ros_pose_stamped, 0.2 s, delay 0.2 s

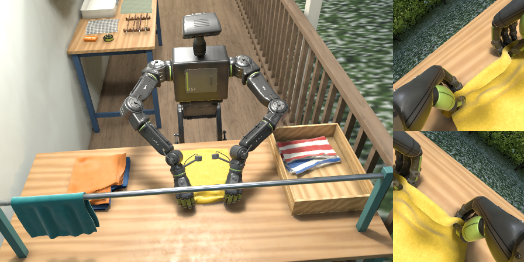R 623 -86 815, 0 14 -99, 98 19 2, 3, tips 16 42 121, 21 59 125, 4 61 125, -13 56 122, -27 57 109. L 620 75 818, 0 -14 -99, -98 19 -2, 7, tips 15 -34 125, 22 -54 126, 4 -56 126, -13 -51 122, -28 -55 109. Base. Camera 1617 -79 2119, -75 2 -66, 6 100 -3
right_pose: {position: {x: 0.6234, y: -0.0863, z: 0.8154}, orientation: {x: -0.636, y: -0.768, z: -0.053, w: 0.047}}
right_gripper: {position: 0.0030}
right_thumb: {thumb_x: 0.0157, thumb_y: 0.0421, thumb_z: 0.1214}
right_index: {index_x: 0.0213, index_y: 0.0593, index_z: 0.1248}
right_middle: {middle_x: 0.0043, middle_y: 0.0609, middle_z: 0.1249}
right_ring: {ring_x: -0.0126, ring_y: 0.0563, ring_z: 0.1223}
right_little: {little_x: -0.0274, little_y: 0.0571, little_z: 0.1093}
left_pose: {position: {x: 0.6197, y: 0.0749, z: 0.8177}, orientation: {x: 0.635, y: -0.769, z: 0.054, w: 0.048}}
left_gripper: {position: 0.0065}
left_thumb: {thumb_x: 0.0147, thumb_y: -0.0335, thumb_z: 0.1252}
left_index: {index_x: 0.0219, index_y: -0.0544, index_z: 0.1265}
left_middle: {middle_x: 0.0043, middle_y: -0.0558, middle_z: 0.1263}
left_ring: {ring_x: -0.0131, ring_y: -0.0511, ring_z: 0.1217}
left_little: {little_x: -0.0280, little_y: -0.0548, little_z: 0.1091}
base: {forward: 0.0000, left: 0.0000, turn_left: 0.000}

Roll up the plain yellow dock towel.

right_pose: {position: {x: 0.6192, y: -0.0887, z: 0.8103}, orientation: {x: -0.637, y: -0.768, z: -0.049, w: 0.050}}
right_gripper: {position: 0.0002}
right_thumb: {thumb_x: 0.0196, thumb_y: 0.0702, thumb_z: 0.1063}
right_index: {index_x: 0.0198, index_y: 0.0387, index_z: 0.1160}
right_middle: {middle_x: 0.0049, middle_y: 0.0481, middle_z: 0.1199}
right_ring: {ring_x: -0.0126, ring_y: 0.0531, ring_z: 0.1213}
right_little: {little_x: -0.0279, little_y: 0.0556, little_z: 0.1093}
left_pose: {position: {x: 0.6160, y: 0.0768, z: 0.8135}, orientation: {x: 0.636, y: -0.769, z: 0.051, w: 0.048}}
left_gripper: {position: 0.0000}
left_thumb: {thumb_x: 0.0177, thumb_y: -0.0584, thumb_z: 0.1160}
left_index: {index_x: 0.0197, index_y: -0.0400, index_z: 0.1212}
left_middle: {middle_x: 0.0042, middle_y: -0.0475, middle_z: 0.1227}
left_ring: {ring_x: -0.0120, ring_y: -0.0470, ring_z: 0.1211}
left_little: {little_x: -0.0270, little_y: -0.0498, little_z: 0.1091}
